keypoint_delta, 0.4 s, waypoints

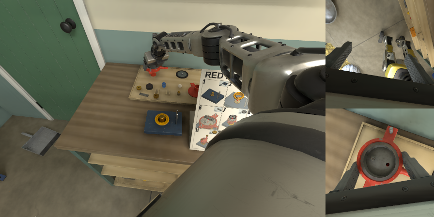R -52 471 682, -23 86 45, 89 0 45, 84. L -375 94 -65, 0 100 0, 76 0 65, 110. Base. Head -41 51. Camera 1341, 0 77 63, 100 0 0

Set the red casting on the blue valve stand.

R503440479509500504491500495 L500500500 B500500500
